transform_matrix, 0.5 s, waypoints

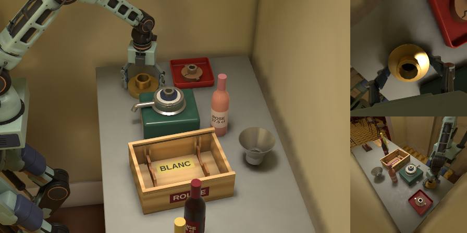R 501 195 16, -1 0 -100, 96 -28 -1, 114. Base. Camera 407 -1457 1373, 9 73 -67, 99 -12 1
matrix: 0.278 0.960 -0.013 0.501 0.961 -0.278 -0.002 0.195 -0.005 -0.011 -1.000 0.016; gripper: 0.114
base: 0.000 0.000 0.000

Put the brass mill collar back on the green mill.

gripper: 0.104
